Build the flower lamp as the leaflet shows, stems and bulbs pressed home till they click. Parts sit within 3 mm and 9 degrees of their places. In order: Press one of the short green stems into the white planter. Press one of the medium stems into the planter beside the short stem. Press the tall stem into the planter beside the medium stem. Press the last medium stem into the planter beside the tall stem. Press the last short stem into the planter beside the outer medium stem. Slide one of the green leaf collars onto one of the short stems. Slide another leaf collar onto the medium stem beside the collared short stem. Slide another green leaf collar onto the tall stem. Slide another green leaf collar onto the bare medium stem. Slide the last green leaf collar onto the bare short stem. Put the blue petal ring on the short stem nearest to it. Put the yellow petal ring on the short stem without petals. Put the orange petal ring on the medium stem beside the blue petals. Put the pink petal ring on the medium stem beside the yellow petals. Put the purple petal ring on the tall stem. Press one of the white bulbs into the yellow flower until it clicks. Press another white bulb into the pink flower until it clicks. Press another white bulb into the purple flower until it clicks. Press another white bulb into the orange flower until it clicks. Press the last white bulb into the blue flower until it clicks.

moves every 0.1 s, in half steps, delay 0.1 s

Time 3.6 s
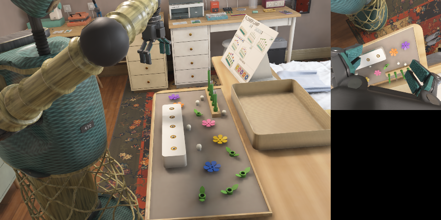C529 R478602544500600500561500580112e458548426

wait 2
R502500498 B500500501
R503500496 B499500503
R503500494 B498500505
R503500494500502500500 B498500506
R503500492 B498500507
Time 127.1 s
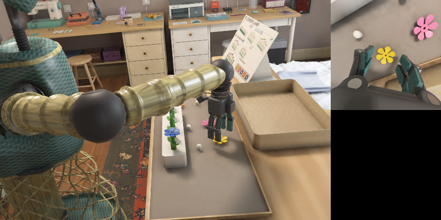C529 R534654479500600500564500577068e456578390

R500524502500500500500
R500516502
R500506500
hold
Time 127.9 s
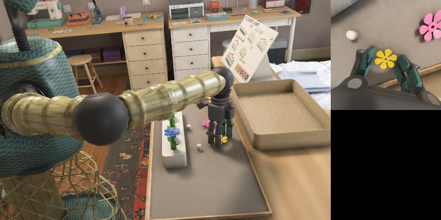C529 R534660479500600500565500576054e457580390

R500498502500500500490
R500498502500500500490
R500500500500500500490
hold
hold
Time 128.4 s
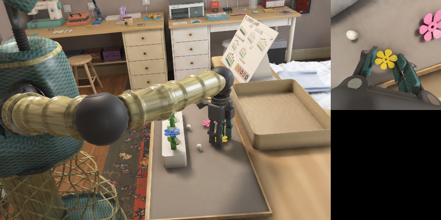C529 R534659479500600500565500576051e457580390

hold
hold
R500466502
R498430502500498500500
R495402503500496500500e486466500
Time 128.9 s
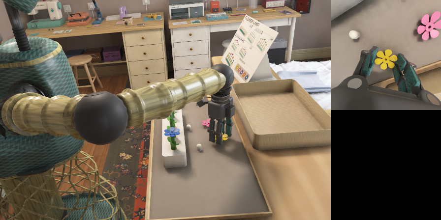C529 R534655479500600500565500576051e457579390

R492394509500494500500e487464504
R482396523498492500500e490460511
R465406541498492500500
R448428559500494502500
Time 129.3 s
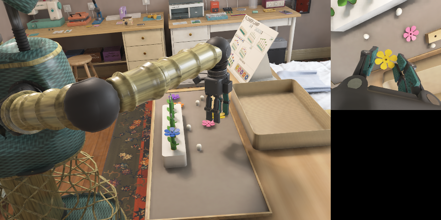C529 R531633483501600500561500580051e454571391

R436450573500494502500
R431468580500492502500
R428478584500492500500
R426482583502494500500
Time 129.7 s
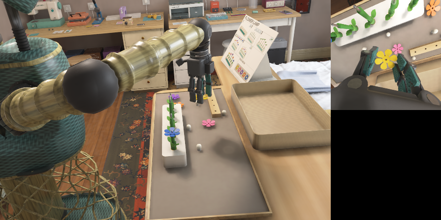C529 R517623498500600499556500583051e454562396

R426482583502494502500
R428484582502494502500
R431490578500494502500
R441500567
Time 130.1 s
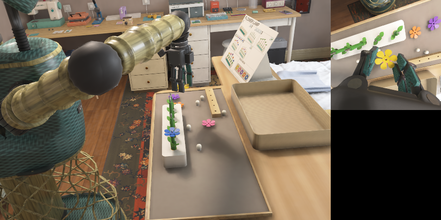C529 R501619516500600500553500585051e456556404

R450512557502496500500
R465526539502494500500
R480534523
R490530511502498502500
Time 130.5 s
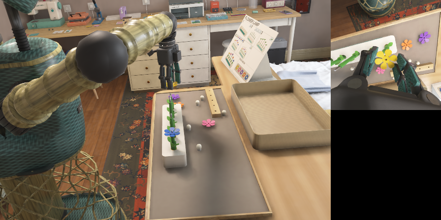C529 R491622526501600500549500587051e459552411

R495520503
R500508502
hold
hold
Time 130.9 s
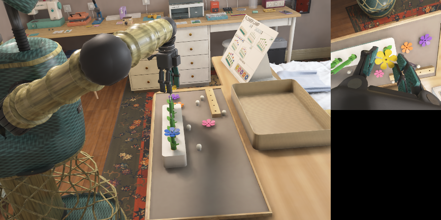C529 R491626527500600500549500587051e460554412

hold
hold
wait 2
R498508500496500501500
R496516501493500503500
